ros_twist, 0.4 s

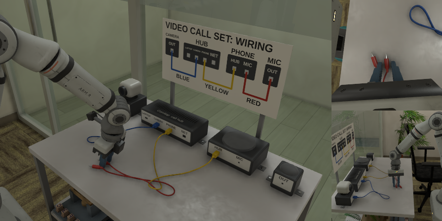R 432 -32 15, -7 28 -96, 96 28 1, 23. Base. Camera -12 -707 668, 64 58 -50, 68 -73 1

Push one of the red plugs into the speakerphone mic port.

twist: {linear: {x: 0.001, y: 0.000, z: -0.001}, angular: {x: 0.00, y: 0.00, z: 0.00}}
gripper: {position: 0.000}
cmd_vel: {linear: {x: 0.000, y: 0.000}, angular: {z: 0.000}}
